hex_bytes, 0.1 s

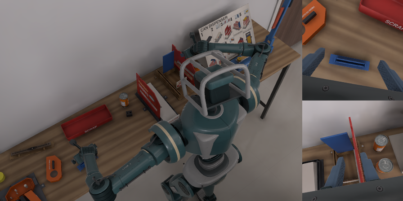R 147 1336 1280, -37 76 53, 82 0 57, 33. L -415 1472 706, -35 86 38, 75 1 66, 110. Base. Camera 1582, -3 82 58, 100 4 0

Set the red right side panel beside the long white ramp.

7FE810802800800800B38800800800800800800000800800800
